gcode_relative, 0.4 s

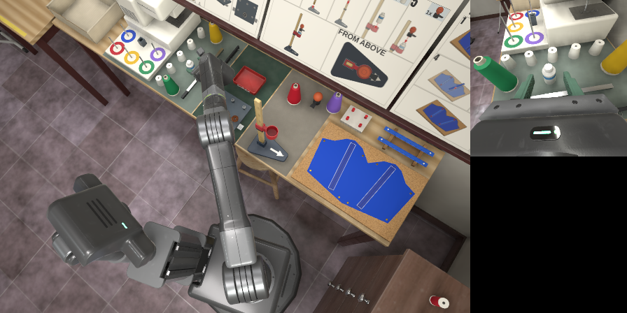R -425 733 79, -77 33 -55, 40 92 0, 60. Base. Camera 118 81 1255, -20 25 -95, 94 31 -11

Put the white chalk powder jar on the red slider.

G91 G1 X-23.7 Y11.6 Z-23.5 A0.3 B-0.3 C0.6 S59.7
